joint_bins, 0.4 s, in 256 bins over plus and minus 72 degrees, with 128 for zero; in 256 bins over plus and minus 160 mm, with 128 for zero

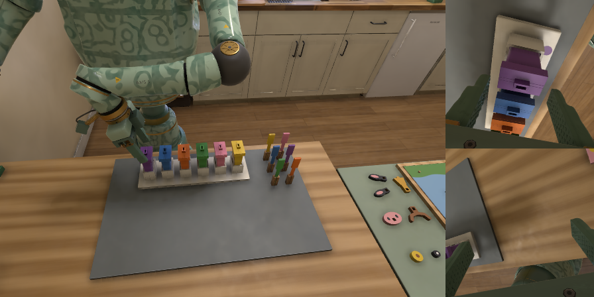R joints 26 38 0 122 118 -138 90, 427 -278 245, 30 37 -88, 0 -92 -39, 110. L joints 77 13 -94 98 120 -129 50, 375 62 131, -4 30 -95, -99 -11 1, 65. Torso joints 424. Base. Camera 850 251 626, -69 4 -72, 1 100 4

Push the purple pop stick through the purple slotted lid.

128 128 128 128 128 128 128 255 127 152 134 149 127 128 124 121 129 128 128 128
